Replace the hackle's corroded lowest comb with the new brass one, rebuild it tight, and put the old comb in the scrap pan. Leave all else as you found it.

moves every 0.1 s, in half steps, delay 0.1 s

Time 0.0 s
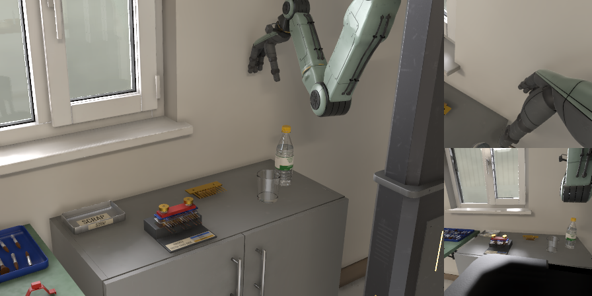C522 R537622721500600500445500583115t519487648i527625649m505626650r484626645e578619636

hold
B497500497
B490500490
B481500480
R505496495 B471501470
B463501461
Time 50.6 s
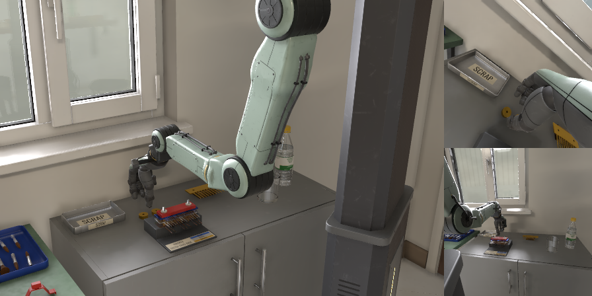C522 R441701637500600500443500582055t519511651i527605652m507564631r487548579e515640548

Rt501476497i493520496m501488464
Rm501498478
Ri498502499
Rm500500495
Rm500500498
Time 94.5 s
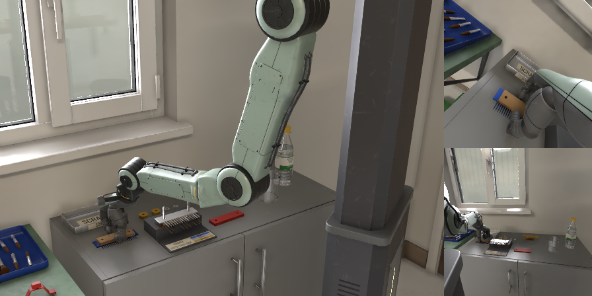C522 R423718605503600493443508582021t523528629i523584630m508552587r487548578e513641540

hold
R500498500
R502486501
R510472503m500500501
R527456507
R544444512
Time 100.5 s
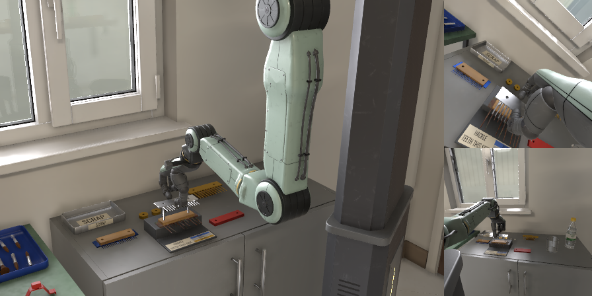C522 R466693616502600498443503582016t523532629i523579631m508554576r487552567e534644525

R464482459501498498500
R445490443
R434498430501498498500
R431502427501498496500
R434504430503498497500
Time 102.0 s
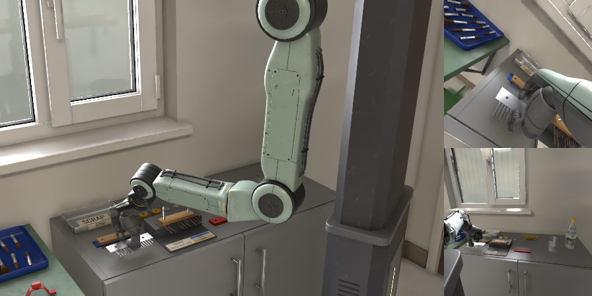C522 R436715585506600500441504581016t522532629i523579631m508554576r487552567e531644527

R499524502
R500516500t500508497i501491497
R500508500t500503499i500497499
Rt500499500i500501500
hold
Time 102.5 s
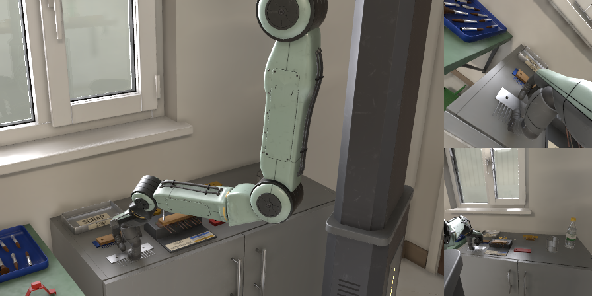C522 R436720585506600500441503581016t522532629i523579631m508554576r487552567e531644527

Rt500498500i500501500
Rt500497500i499504500m500499504r500498503
Ri499504499m500498508r500497507
Ri500503499m500498509r500497508
Rm500500508r500499507
Rm500500506r500500505
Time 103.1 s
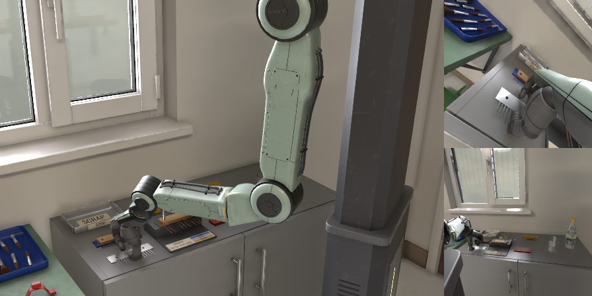C522 R436720585506600500441503581020t522529629i523584630m508552584r487549575e531644527

hold
Rr500500502
Rm500500501
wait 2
R503484503
R508468508
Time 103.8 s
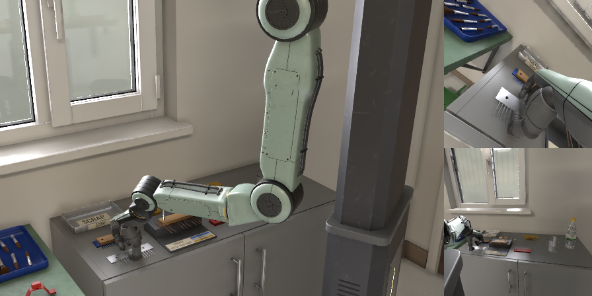C522 R436719585506600500441503581021t522528629i523584630m508552589r487549579e531644527

R519452520
R532438534
R544430545
R552428554499502502500
R554434559499502504500
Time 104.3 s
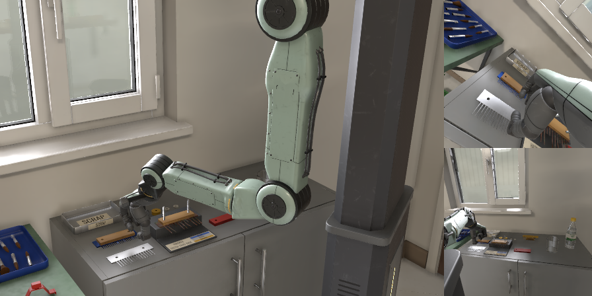C522 R445703594505600500441503581021t522528629i523584630m508552589r487549579e536644524

R556444561498502501500
R552460558498502501500
R548476553499502502500
R544498545
R539518540500502500500
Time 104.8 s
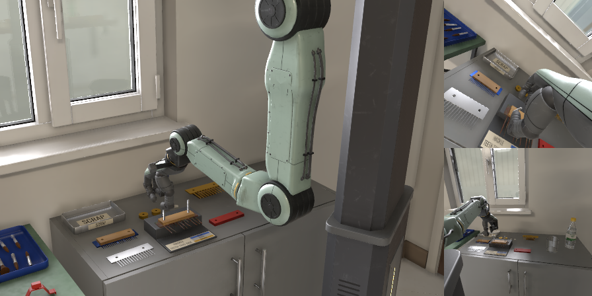C522 R459692609502600498442502582021t522528629i523584630m508552589r487549579e535644524

R534540536
R528554533
R519552520
R508538508
R502518501
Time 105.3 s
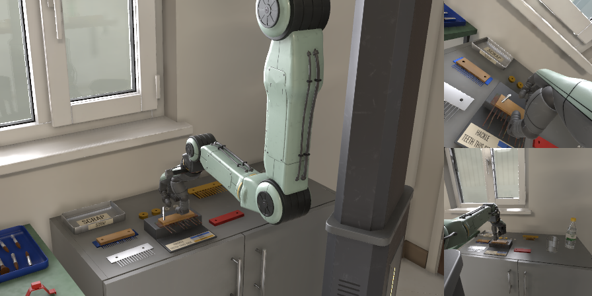C522 R467703617502600498443503582021t522528629i523584630m508552589r487549579e534644525

hold
hold
hold
R500506500
R498512501
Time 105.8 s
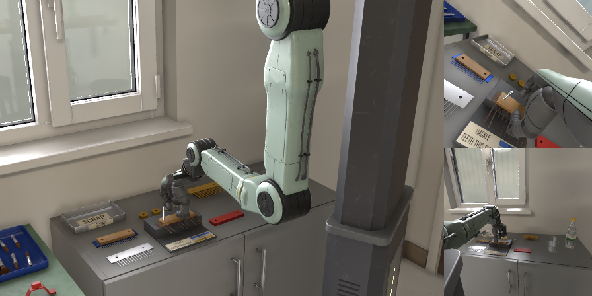C522 R467705617502600498443502582021t522528629i523584630m508552589r487549579e534644524

R498516499
R500516500
R502514501
R500510500
hold
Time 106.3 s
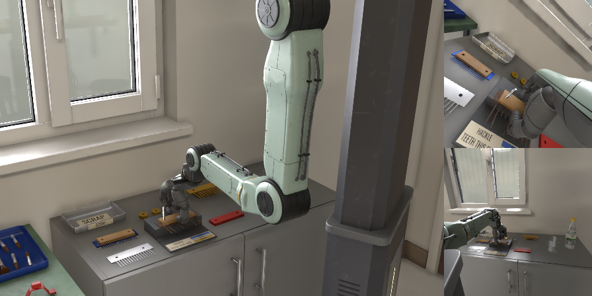C522 R467709617502600498443502582021t522528629i523584630m508552589r487549579e534644525

hold
Rt500502499i500498500
Rt500505499i500495500
hold
Ri500495500
Rt500499500i500499500
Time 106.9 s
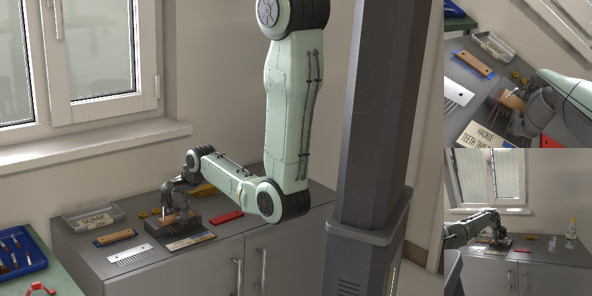C522 R467709617502600498443502582015t522532629i523580631m508552589r487549579e534644525

Rt501503498i501495497m500500498r500500498
Rt502508497i502491496m500499496r500500496
Rt502511497i502490496
Rt501511497i502489496m500500496r500500497
Rm500500496r500500497
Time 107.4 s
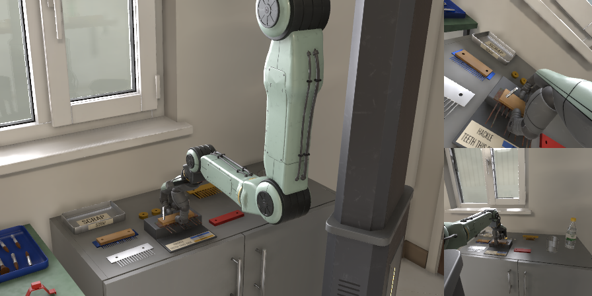C522 R467709617502600498443502582013t523533628i524578630m508551585r487549575e534644525

Rt500512496i501488496m500500496r500500497
Rm500500496r500501497
Ri502488495m500500496r500501497
hold
R500500500m500501497r500501497
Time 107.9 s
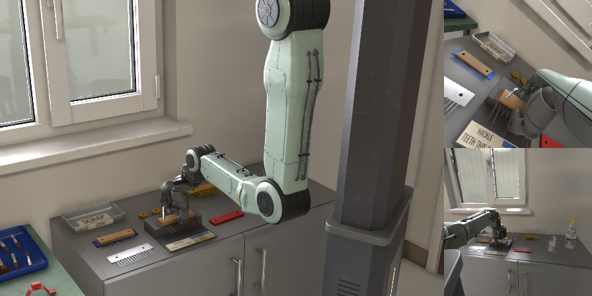C522 R467709617502600498443502582013t522533629i523578631m508552579r487550571e534644525

R500496500
R500490500
R500482500m500502499r500501498
R500474500
R500468500
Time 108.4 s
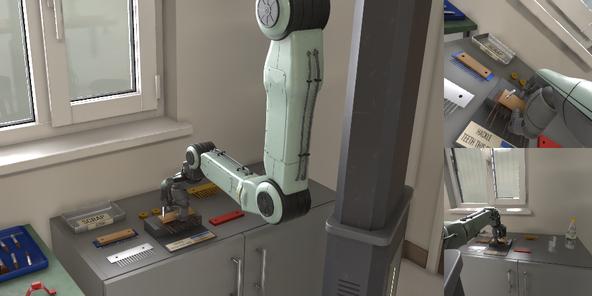C522 R467705617502600498443502582014t522533629i523578631m508554576r487551567e534644524

R500464500
R500464500
R500466500
R499468502
R499480502
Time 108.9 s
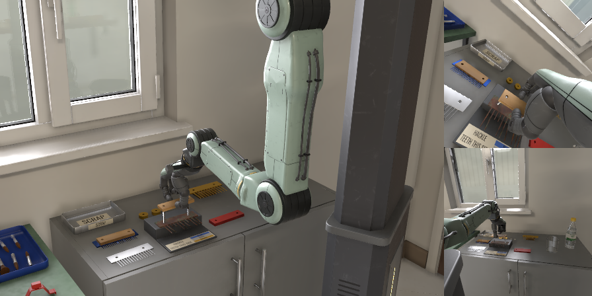C522 R467695617502600498443502582014t522533629i523578631m508554576r487552567e534644525

R500494500
hold
hold
R495490495
R489480489
R476480475
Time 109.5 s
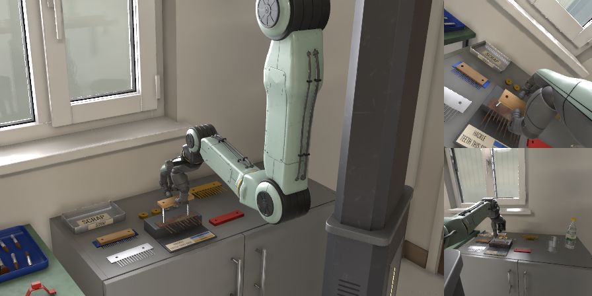C522 R466694617502600498443502582014t522533629i523578631m508554576r487552567e534644525

R462486458
R449492444498500501500
R440498434
R436500431496500501500
R439502435
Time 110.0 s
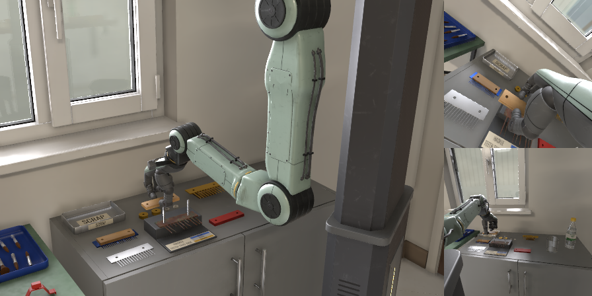C522 R453691602501600497443503582014t522533629i523578631m508554576r487552567e535644524

R448504448
R461508460498500501500
R473526472
R481548478
R481566478
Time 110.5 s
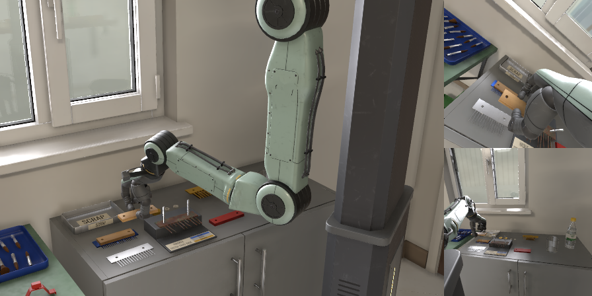C522 R441695590501600496443504582014t522533629i523578631m508554576r487552567e534644525

R479578478
R484574483
R491562489
R494546492
R497532495
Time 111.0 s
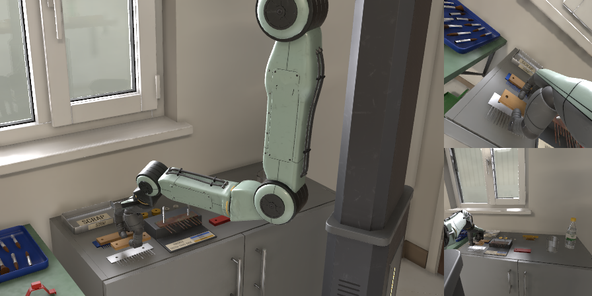C522 R437714586501600495443504582014t522533629i523578631m508554576r487552567e533644526

R498522499
R500516500498500499500t501509496i502491496
Rt500503499i500497499
Rt500499500i499500500
Ri500501500
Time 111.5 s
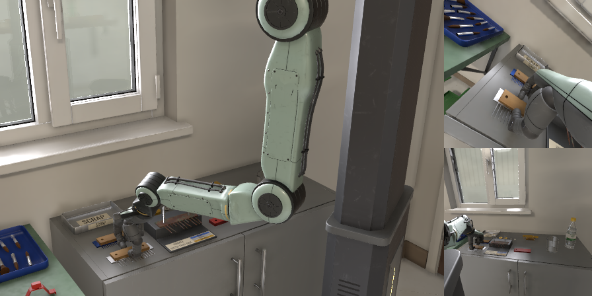C522 R437719585501600495443505582014t522533629i524579631m508554576r487552567e532644527

Rt500498500i500501500
Ri500501500
Rt500496500i500503500
Rt500496500i499504500
Rt500498500m500499504r500499504
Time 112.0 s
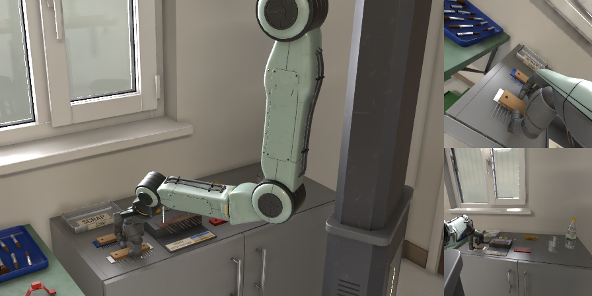C522 R437719585501600495443505582020t522529629i523581631m508554576r487552567e532644527

Ri500502499m500498508r500498506
Rm500498509r500499507
Rm500500507r500499507
Rm500500505r500499506
Rm500500504
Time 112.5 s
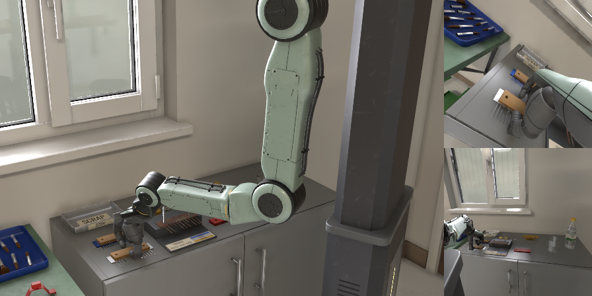C522 R437719585501600495443505582021t522528629i523584630m508552586r487549576e532644527

Rr500499502
R500498500r500500501
R503486503r500500501
R508470508
R521450522
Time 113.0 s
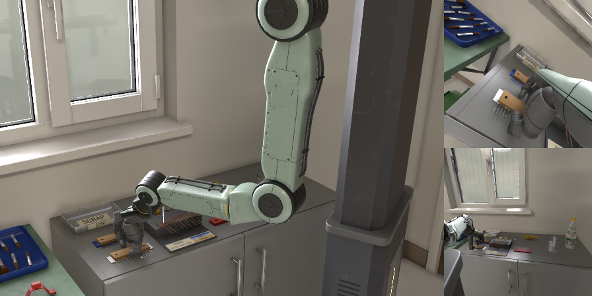C522 R437716586501600495443505582021t522528629i523584630m508552589r487549579e533644526

R534436534
R544430545502500501500
R550428553
R553438556502500499500
R552452558
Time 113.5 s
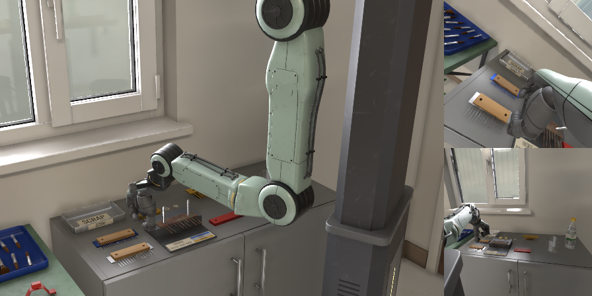C522 R448698598500600496443504582021t522528629i523584630m508552589r487549580e536644524

R553466556
R550480553503500497500
R543502547
R537524539
R534546534
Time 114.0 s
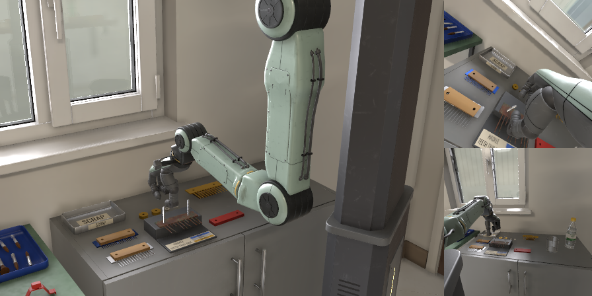C522 R462693612501600497443503582021t522528629i523584630m508552589r487549580e534644524

R529560531
R516554517
R505538505
R500518500
hold
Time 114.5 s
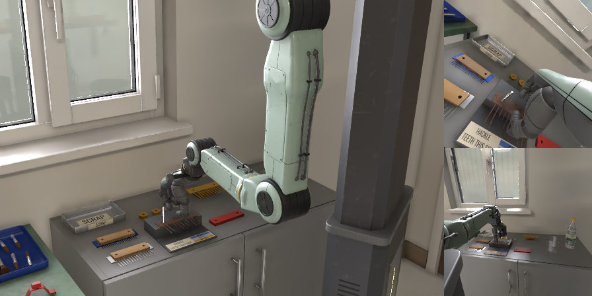C522 R467706617502600497443504582021t522528629i523584630m508552589r487549580e534644525

R500500500
hold
R500502500
R500506500
R500510500
R500514500
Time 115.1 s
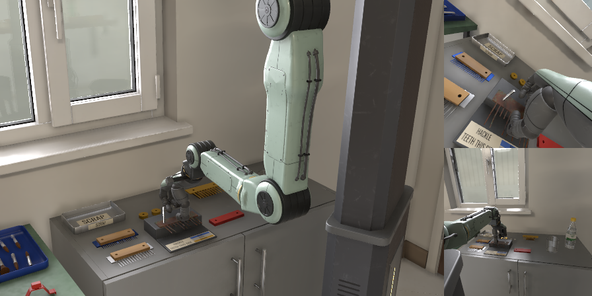C522 R467707617502600497443503582021t522528629i523584630m508552589r487549580e534644525

R500516500
R499514502
R500512500
hold
hold
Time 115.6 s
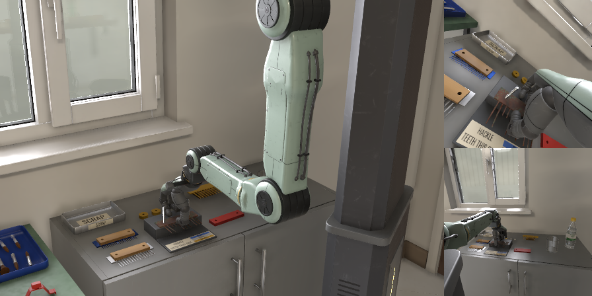C522 R467710617502600498443503582021t522528628i523584630m508552589r487549580e534644525

R500504500t500501500i500499500
Rt500505500i500495500
hold
Ri500496501
Rt500498501i500496501
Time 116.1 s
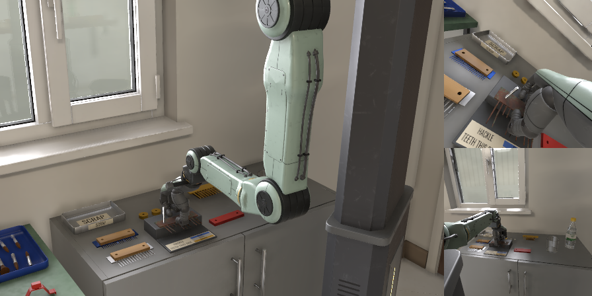C522 R467710617502600497443503582016t522531628i523581630m508552589r487549580e534644525

Rt500499500i500499499
Rt501504499i501495498m500500497r500500498
Rt501509497i501492496m500499496r500500496
Rt501510497i501491496
Rt501511497i502489496m500500496r500500496
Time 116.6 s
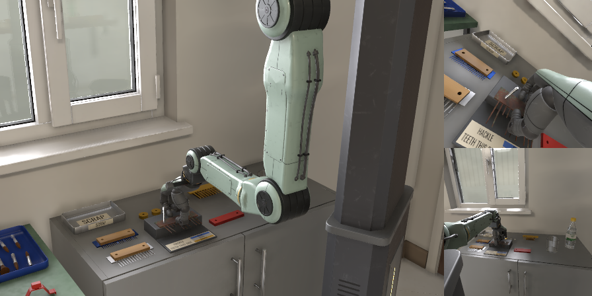C522 R467710617502600497443503582015t522532628i523579630m508552586r487549577e534644525

Rm500500496r500500497
Rm500500496r500500497
Ri502488495m500500496r500501497
hold
R500502500m500500496r500501497
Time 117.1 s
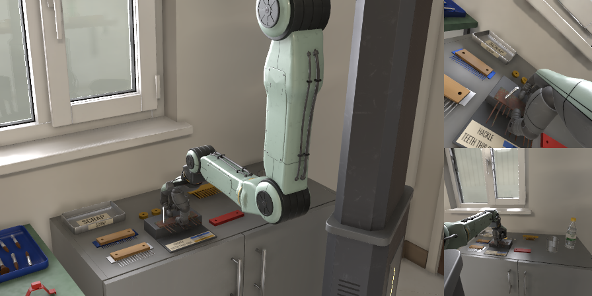C522 R467710617502600497443503582015t522532629i523579631m508552580r487549572e534644525

R500498500
R500492500m500501498r500501497
R500484500
R500472500t501511495m500502499r500501498
R500464500
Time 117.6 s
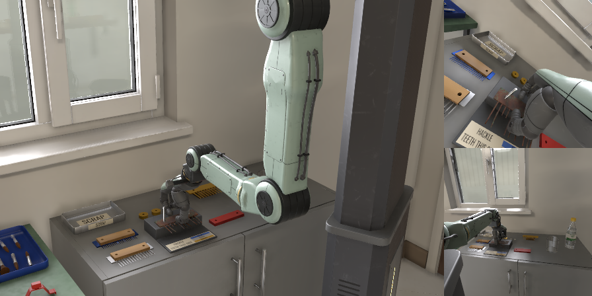C522 R467708617502600497443503582015t522532630i523579631m508553577r487551568e534644525

R500460500
R498460499
R498462499
R500464500
R500476500
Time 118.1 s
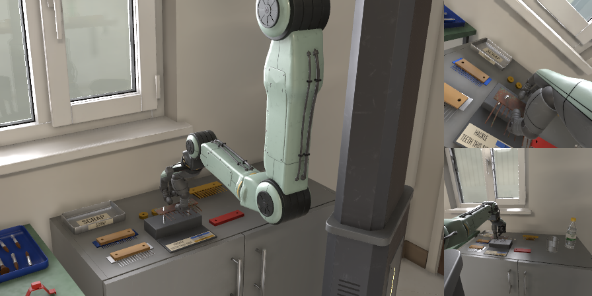C522 R467697617502600498443503582016t523532630i523579631m508554576r487551567e534644525

hold
hold
hold
R495488503
R486476505
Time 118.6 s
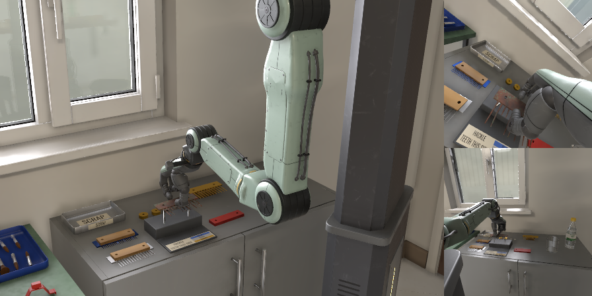C522 R467695617502600497443503582016t523532630i523579631m508554576r487551567e534644525

R464474509
R442480515502500501500
R419488523503500503500
R408494526503500505500
R404496525504498507500
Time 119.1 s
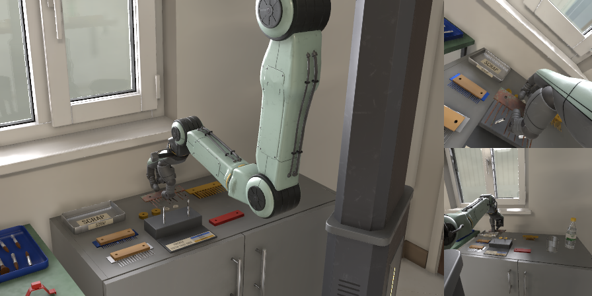C522 R451690622501600499443501582016t523532630i523579631m508554576r487551567e525644536

R408500524506498508500
R413512524508500508500
R414524524508500508500
R413534524508498508500
R410536525508498508500
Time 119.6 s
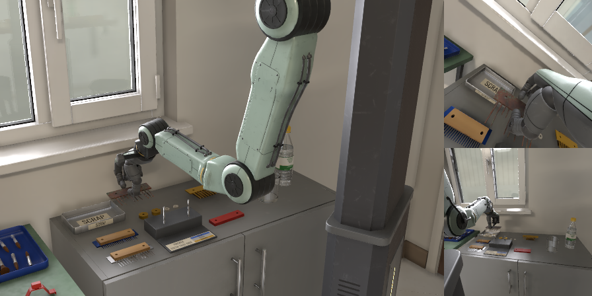C522 R426693629494600505442493581016t523532630i523579631m508554576r487551567e511640546

R412536526507500506500
R414534524505500505500
R426534519503498505500
R441536517503500505500
R459534512
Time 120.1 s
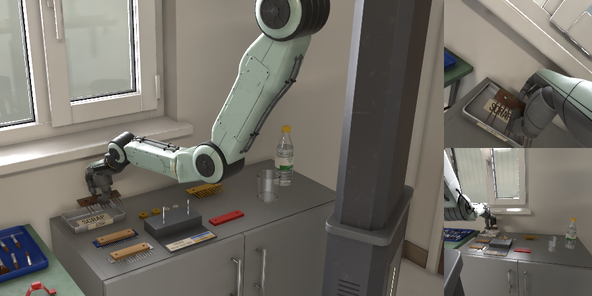C522 R404703635491599508442488580016t523532630i523579631m508554576r487551567e497633556

R478532506
R493528502
R500520500
R502518499
R503518497
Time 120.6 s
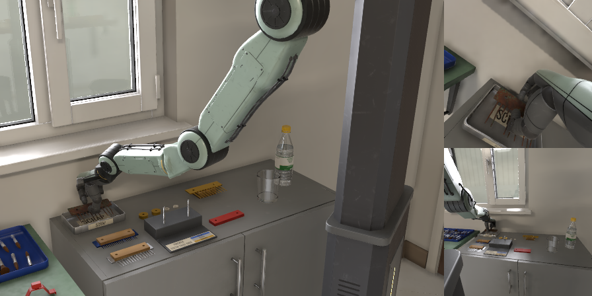C522 R398711637489599509442486580016t523532630i523579631m508554576r487551567e488627561

R506518493
R507516491t500511495i502490496r500501500
R506512493t500505497i501495498
Rt500499500i499500500r500499500
R500500500i499500500r500499500
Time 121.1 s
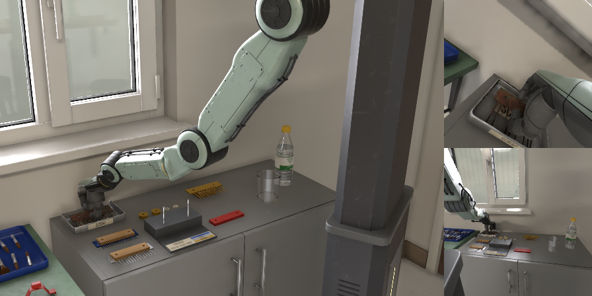C522 R399716635489599509442486580016t523532629i524579631m508554576r487552567e489628561

Ri500501500
Rt500497500i500504500m500499504r500499504
Ri500505500m500500507r500499506
Rm500500507r500499506
Rm500500507r500499507
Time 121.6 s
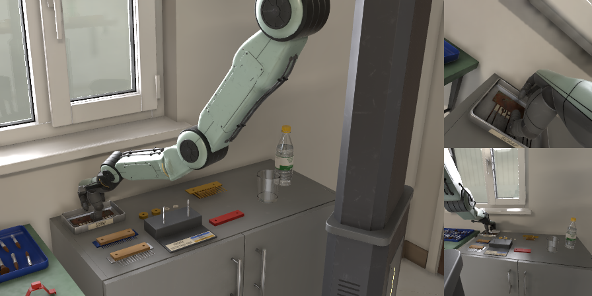C522 R399716635489599509442486580021t523529629i523583631m508553581r487550572e489628561

Rt500500499m500499506r500499506
Rm500499505r500499505
hold
hold
R500484500
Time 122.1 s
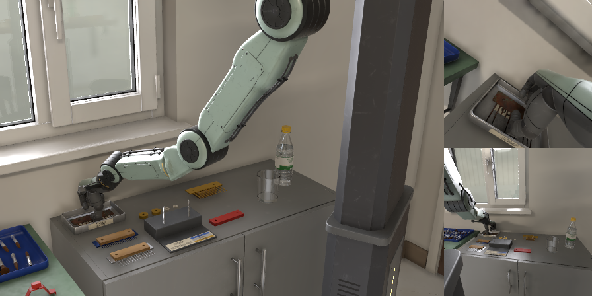C522 R399716635489599509442486580021t523528628i523584631m508552589r487548579e489628561

R504470501
R516464509
R533464517
R554476529
R570492538499500498500
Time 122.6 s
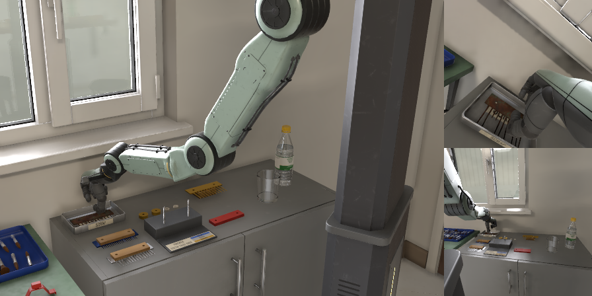C522 R404707638489599510442486580021t523528628i523584631m508552589r487548579e497632558

R585498546497500495500
R591498552497500497500
R593500553495500496500
R593500553495502495500
R593500553496502493500
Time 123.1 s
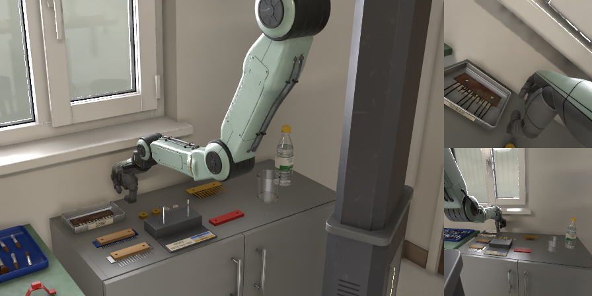C522 R429707652492599506442490581021t523528628i523584631m508552589r487548579e507635560

R593500553494502492500
R593498553493502494500
R595498553495500495500
R595500553496500493500
R593500553496502493500
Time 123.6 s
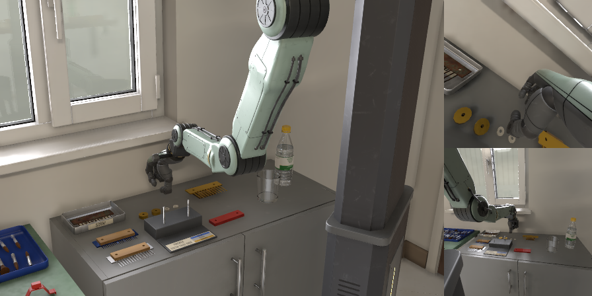C522 R456707666498600501442498582021t523528628i523584631m508552589r487548579e515634568

R593498553495502495500
R592500550
R582502548499500498500
R570508538
R547514525
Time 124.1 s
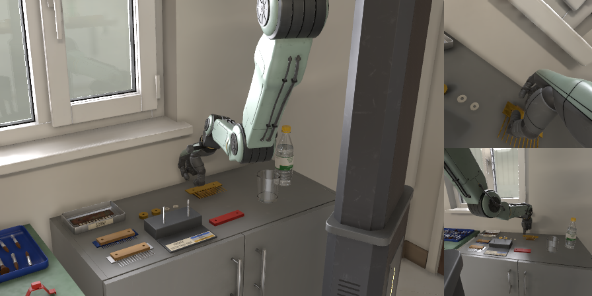C522 R481707680501600498443502582021t523528628i523584631m508552589r487548579e521629578

R525520513501502498500
R509514505
R502506501501500498500
hold
R498498499
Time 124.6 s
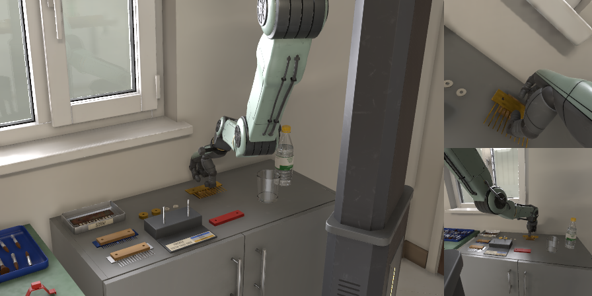C522 R486711682502600498443503582021t523528628i523584631m508552589r487548579e522628581

hold
R498504499
R496510499
R496514499
R498516499
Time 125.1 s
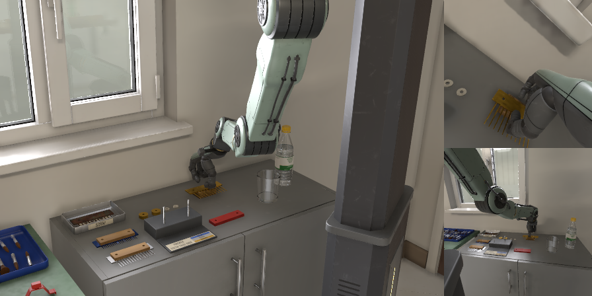C522 R485712682502600498443503582021t523528628i523584631m508552589r487548579e522627581

R499512502
R500508500
R500504500
hold
Ri499500500
